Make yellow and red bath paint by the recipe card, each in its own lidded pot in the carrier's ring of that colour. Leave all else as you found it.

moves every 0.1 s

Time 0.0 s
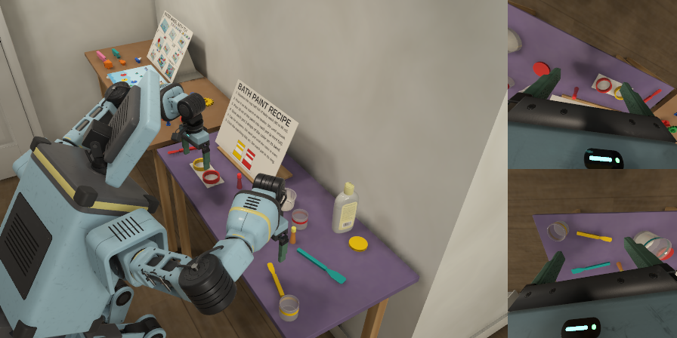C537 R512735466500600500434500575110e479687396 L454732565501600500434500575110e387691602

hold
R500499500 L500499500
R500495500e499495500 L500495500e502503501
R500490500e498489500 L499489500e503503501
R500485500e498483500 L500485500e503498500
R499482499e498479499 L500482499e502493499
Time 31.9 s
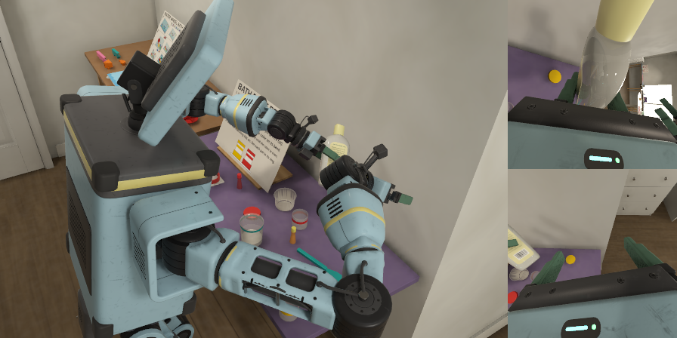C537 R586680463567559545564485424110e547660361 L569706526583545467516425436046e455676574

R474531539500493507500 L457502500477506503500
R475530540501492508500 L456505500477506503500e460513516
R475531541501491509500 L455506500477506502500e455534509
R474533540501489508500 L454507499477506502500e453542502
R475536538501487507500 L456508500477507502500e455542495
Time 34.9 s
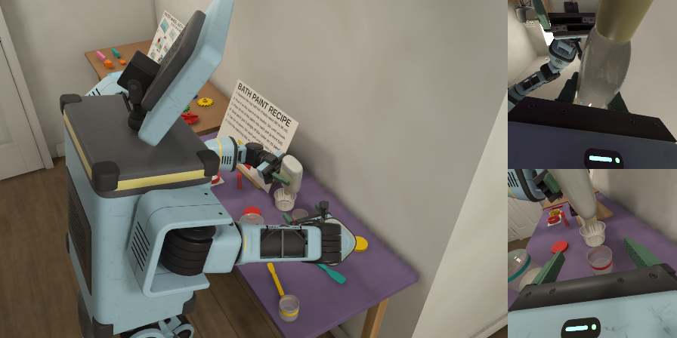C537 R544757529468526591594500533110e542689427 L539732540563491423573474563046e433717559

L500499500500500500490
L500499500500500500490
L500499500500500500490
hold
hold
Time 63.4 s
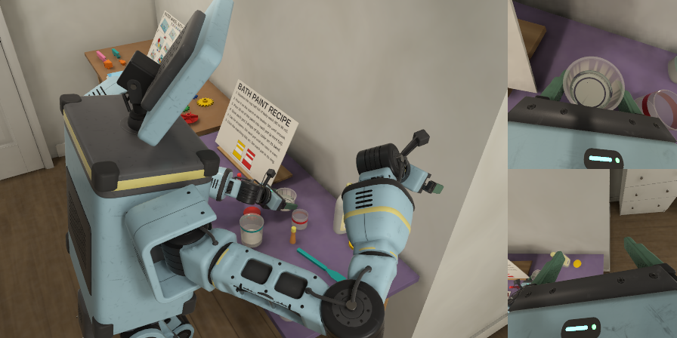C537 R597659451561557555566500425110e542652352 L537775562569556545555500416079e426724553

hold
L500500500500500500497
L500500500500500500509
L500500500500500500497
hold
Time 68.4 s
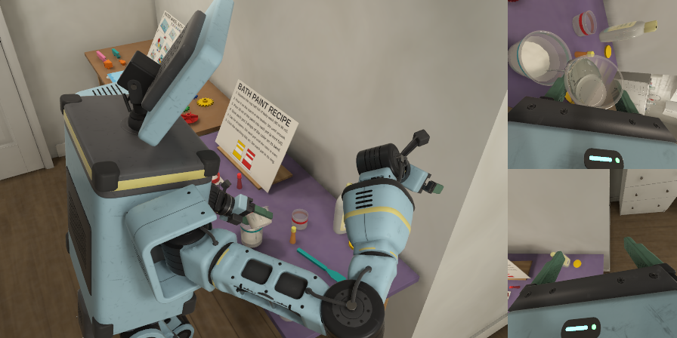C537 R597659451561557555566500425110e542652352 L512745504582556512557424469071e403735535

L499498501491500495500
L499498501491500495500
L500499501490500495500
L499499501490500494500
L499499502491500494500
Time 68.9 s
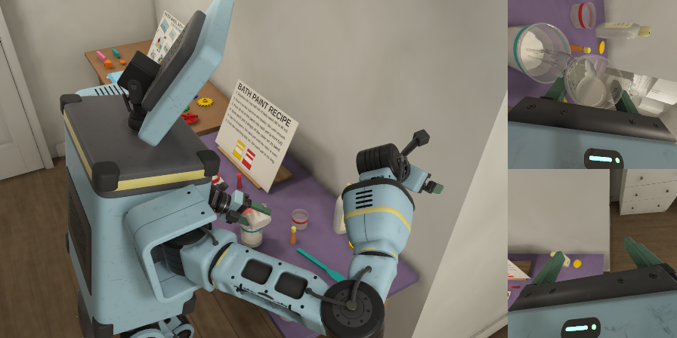C537 R598659451561557555566500425110e542652352 L512744505587549503549415483071e397733537

L499499502491500495500
L499499503490500495500
L498499502490500494500
L498499502491500494500
L499499502491500495500
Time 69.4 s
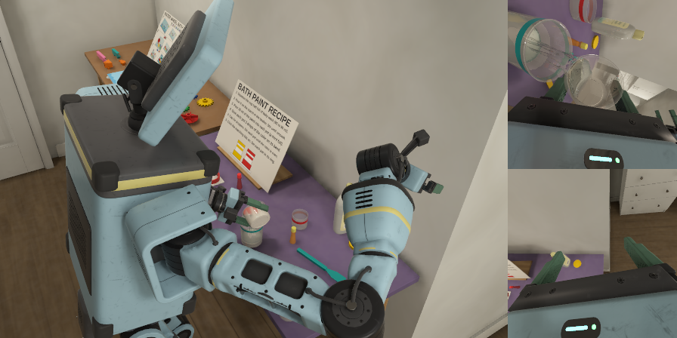C537 R597659451561557555566500425110e542652352 L511744506592539495539408500071e390731538

L499499503490500495500
L499499503490500495500
L499499503491500494500
L498499502491500494500
L498499503489500494500
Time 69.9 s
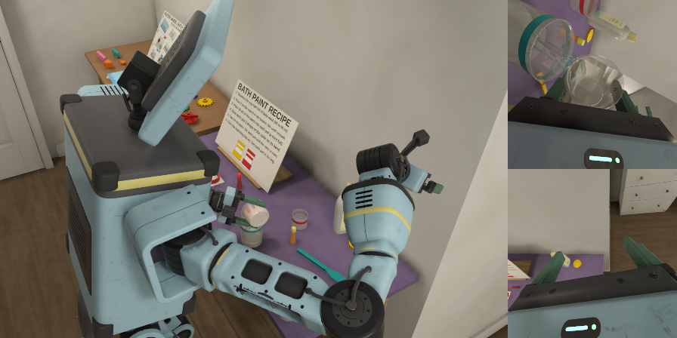C537 R597659451561557555566500425110e542652352 L510743508596527488529406518071e385730538

L498499504487500493500
L497498505487500493500
L497498505487500493500
L497498505486500492500
L498498505486500492500
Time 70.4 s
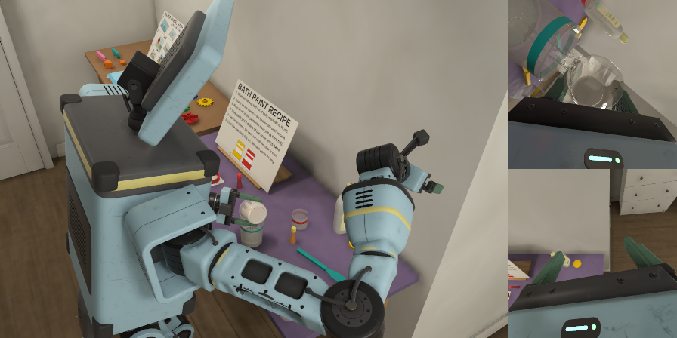C537 R597659451561557555566500425110e542652352 L509742510598509483516411542071e379729534

L498498505487500493500
L497499505488500493500
L498499503493499496500
hold
L500500500500500500500
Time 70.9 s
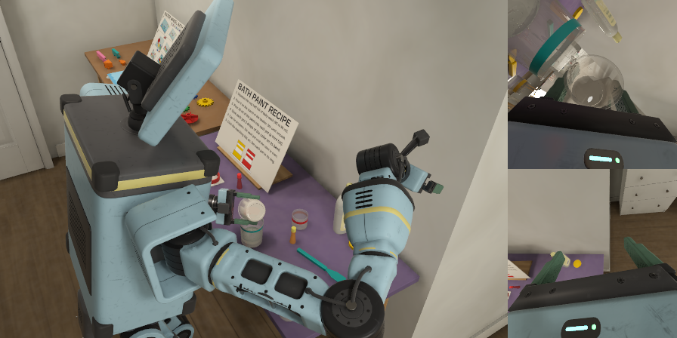C537 R597659451561557555566500425110e542652352 L508742512599499483509416554071e378730531

hold
hold
hold
hold
hold
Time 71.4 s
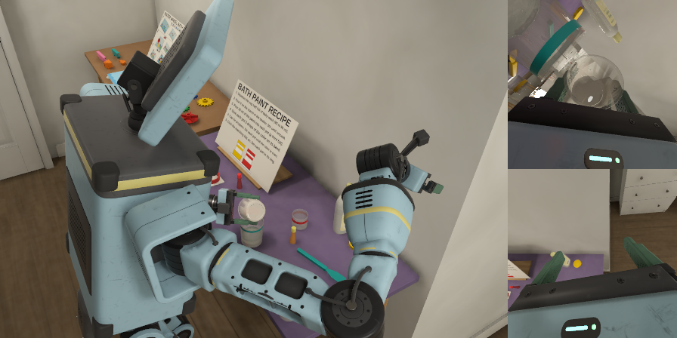C537 R597659451561557555566500425110e542652352 L508742512599499483509416554071e378729531

hold
hold
hold
hold
hold
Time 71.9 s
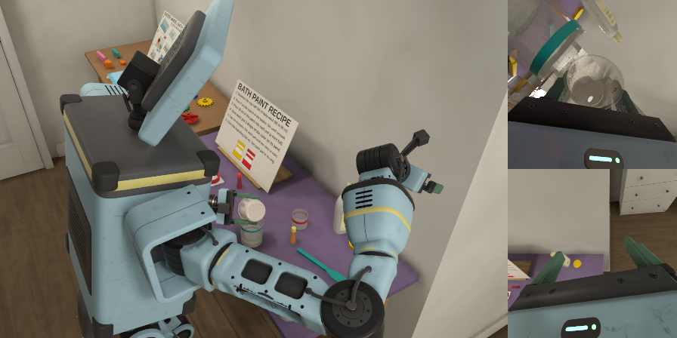C537 R597659451561557555566500425110e542652352 L508742512599499483509416554071e378729531

hold
hold
hold
hold
hold
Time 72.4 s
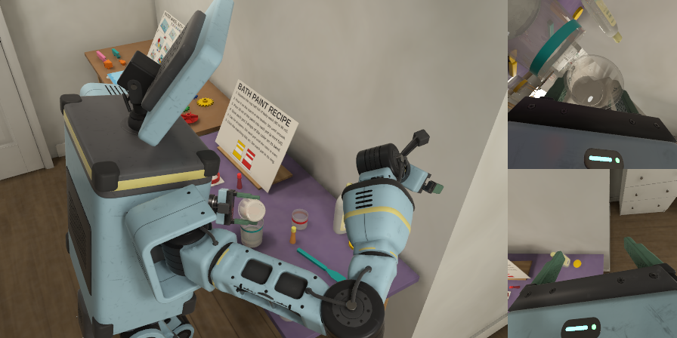C537 R597659451561557555566500425110e542652352 L508742512599499483509416554071e378729531

L502501497506500503500
L503502495513500507500
L503502494515500509500
L503502495515500509500
L503502495516500508500
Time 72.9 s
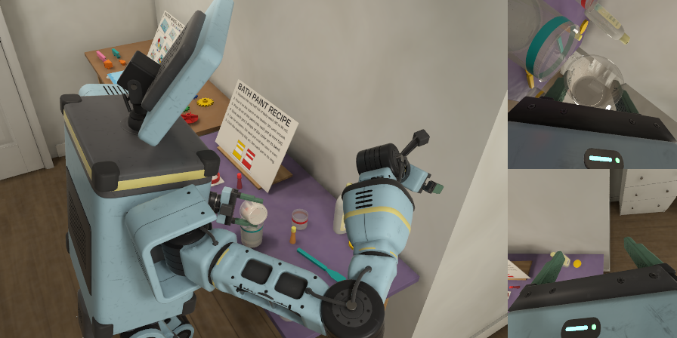C537 R597659451561557555566500425110e542652352 L509743510597517485521408532071e380729535

L503502495516500508500
L503501495515500509500
L503501495515500509500
L502502495515501509500e514503504
L502502495515501509500e516504501
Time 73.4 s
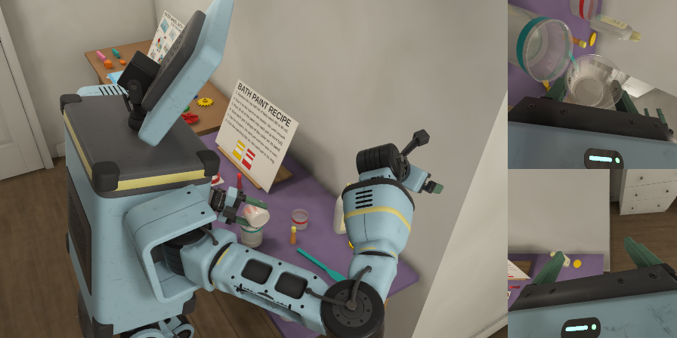C537 R597659451561557555566500425110e542652352 L511744507593536492537407505071e387730539

L502501495515500509500e518504500
L503500495516500509500
L502501494518500510500
L502501493521500511500
L502500491522500512500
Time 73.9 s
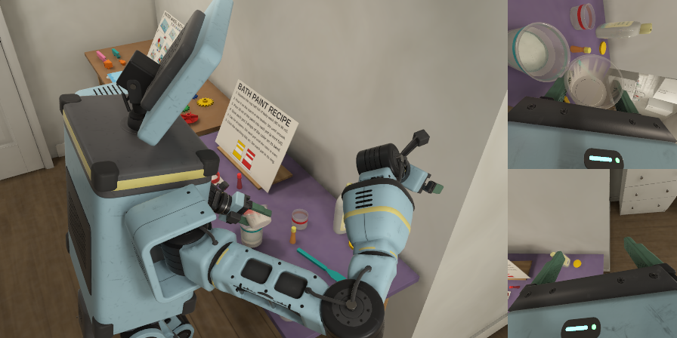C537 R597659451561557554566500425110e542652352 L512744503584553509554420474071e399733536

L502499491522500513500
L502499492522500513500
L504497494521500512500
L511488505518502509500
L519480519513504506500
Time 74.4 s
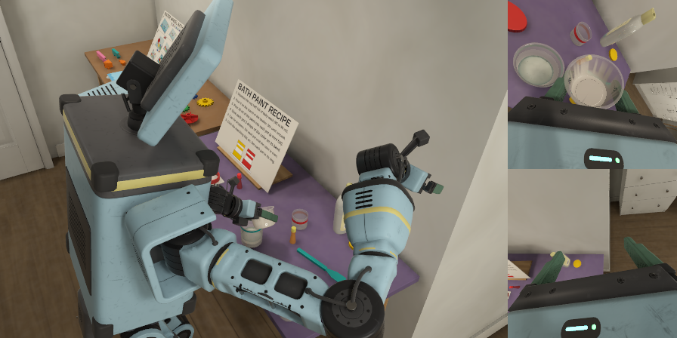C537 R597659451561557555566500425110e542652352 L516740503573562529566448447071e418736529

L522485534511506505500
L521496545511509504500
L519504551511510503500
L517509552511509503500
L516515550511506504500
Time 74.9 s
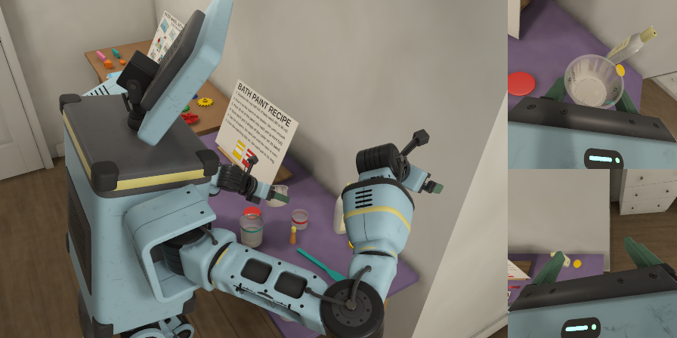C537 R597659452561557555566500425110e542651352 L526740525573561531560464429071e423728548

L516520549511503504500
L517524548512500504500
L516526547512500504500
L514529544513502504500
L511532541513505504500
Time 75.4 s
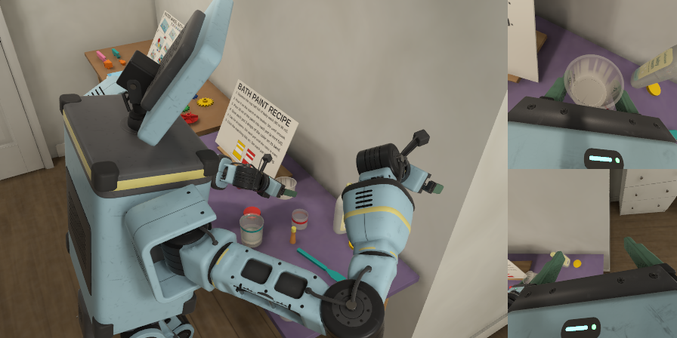C537 R598659451561557554566500425110e542651352 L535755554569558543559489420071e425721557

L507534532511505504500
L504534522508504503500
L502533510504503501500
L500530502
L499523499501500500500
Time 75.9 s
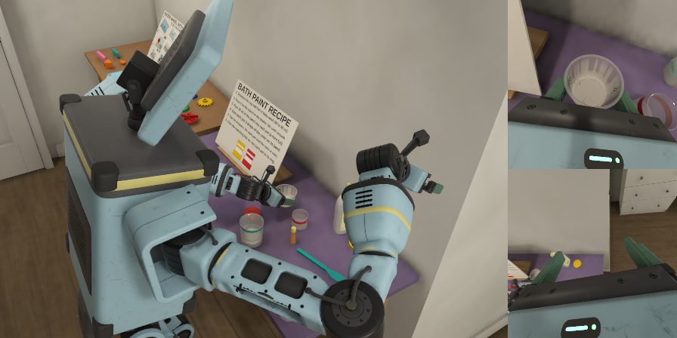C537 R597659451561557555566500425110e542651352 L537771562569556545555499416071e426722556

L500515499
L500508499
hold
hold
L500501500499500500518
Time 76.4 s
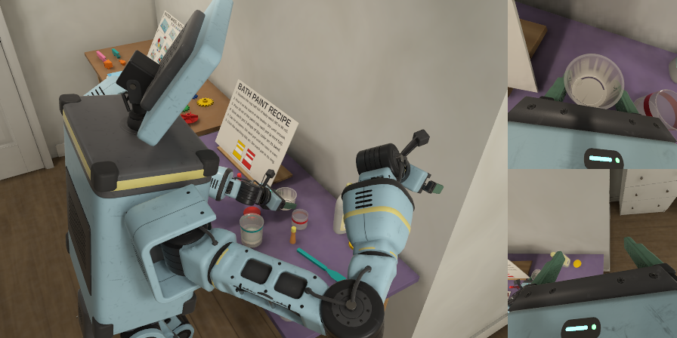C537 R597659451561557555566500425110e542651352 L537775562569556546555500417072e426723554

hold
L500500501
hold
hold
hold
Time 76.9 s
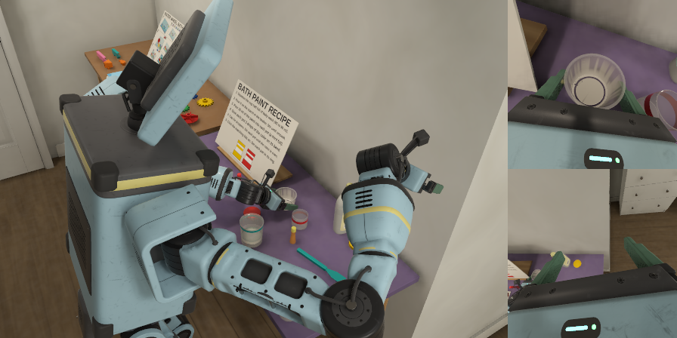C537 R597659451561557555566500425110e542651352 L537776562569556545555499417089e426723554

hold
hold
R495510505506508508460 L495488496500500500509
R491520509512517517460 L490475493
R488525511514520521460 L486468492e486497510
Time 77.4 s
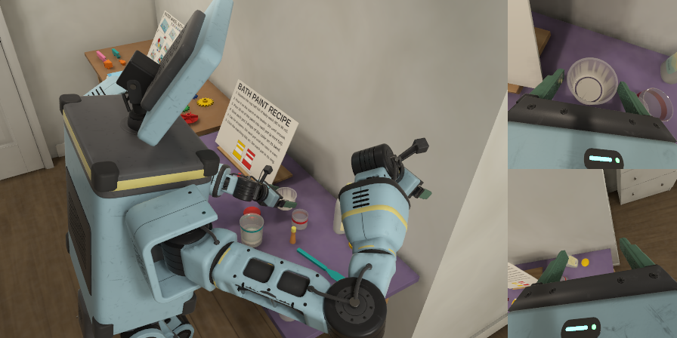C537 R596663453560560552556515418096e543653354 L535770561569556545555499417098e424722556

R488525512515521521460e507504511 L486465491
R488526512515523521460 L487464492
R487525512515524521465 L489461496501501500500
R487528512514525520500 L492457504500502501500
R488526512514526519500 L496453511500504501500
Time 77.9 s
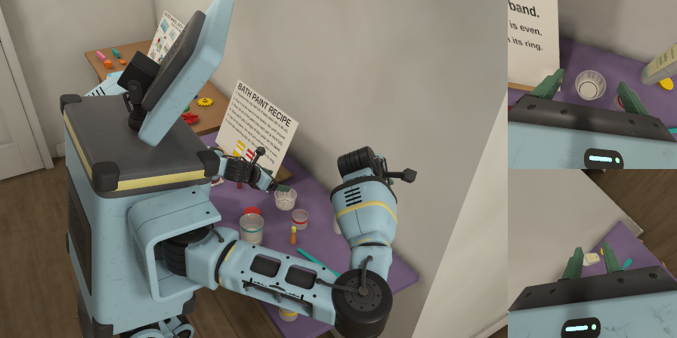C537 R589678460555570545504552414035e547657361 L528749558570556544554500416098e418717563

R488525511513527518500 L497451515500504500500
R488526511512527518500 L497451515500504500500
R488526511512527518500 L498450515500504500500
R488526511512527517500 L498450515500504500500
R487526512512527517500e505511519 L497450514499504500500
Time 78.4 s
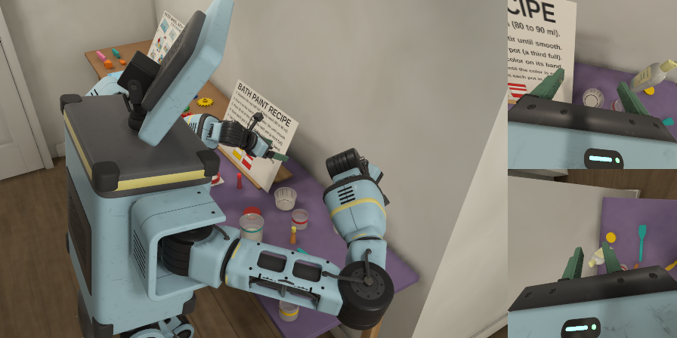C537 R581694467549580534441560446035e551664372 L526719567573556538546500411098e416703576

R487526512512528517500 L497450514499504501500
R487526512511528517500 L497451515500504501500
R487526512511529516500 L497451515500504500500
R487526512511530515500 L497450515500504500500
R486526512510530515500 L497450515500505500500
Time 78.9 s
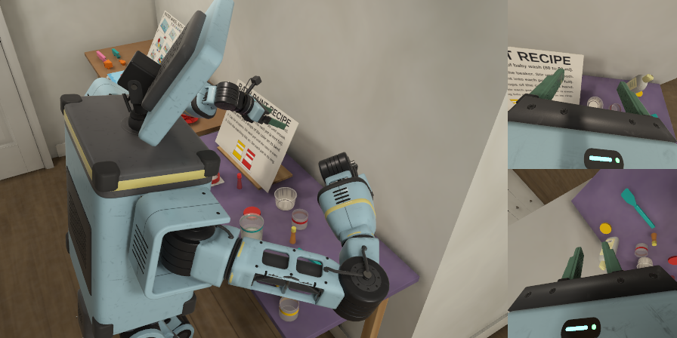C537 R574708473540588527409541501035e552672382 L524691575576557532539500408098e415688584

R486526511509531514500 L497451515500505500500
R487526512509531513500 L497451515500504500500e503480506
R487526512508531512500 L497452514499504501500
R487526512507532512500e496517520 L497453513499504501500
R487526512506532511500 L497461512500503500500
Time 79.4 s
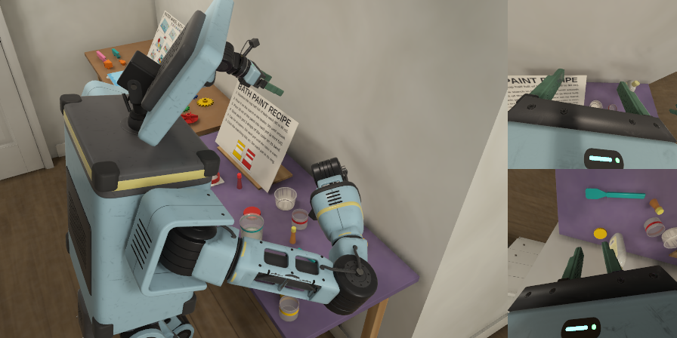C537 R567722480531593519420515559035e551683393 L522665583578558526531500405098e417676588

R487525511505532511500 L498470509
R487525511505532511500 L499484505500501500500
R487525511505532511500
R486525511504532511500
R486525512504532510500
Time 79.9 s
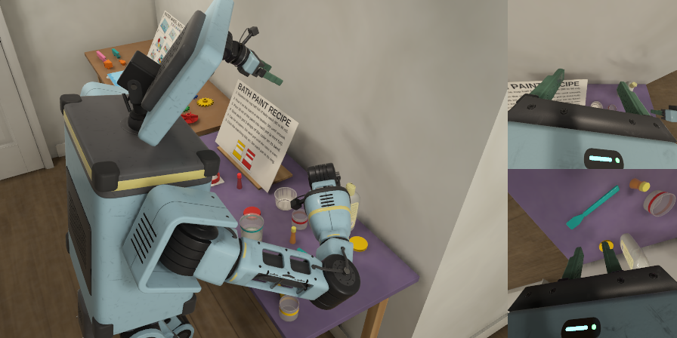C537 R560736486519598511468496595035e546695404 L522659585578558525530500405098e418672588

R486525512504533510500e488517517
R487525512503533510500
R487524512502533508500
R486526512500534508500
R487525512499534507500
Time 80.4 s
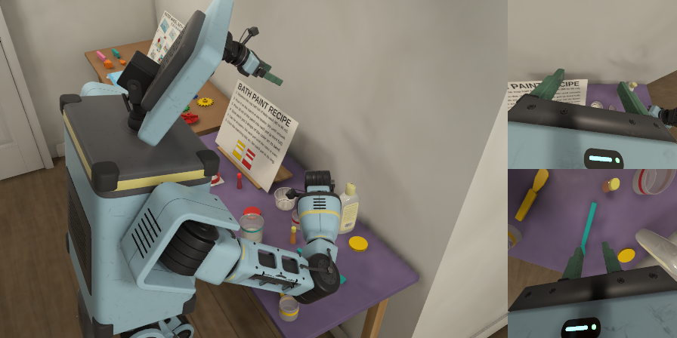C537 R553749492508600506527492596035e537705414 L522659585578558525530500405098e418672588

R487524511499533506500
R488522510498531505500
R489519508498526505500e488507515
R493511505499515503500
hold
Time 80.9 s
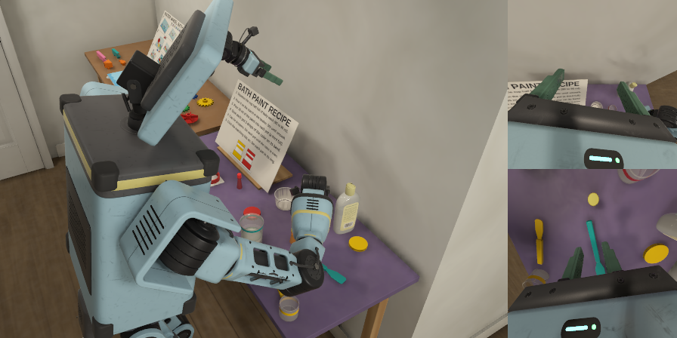C537 R547760497499600500570500571035e530710422 L522659585578557525530500405098e418672588

hold
hold
hold
hold
hold
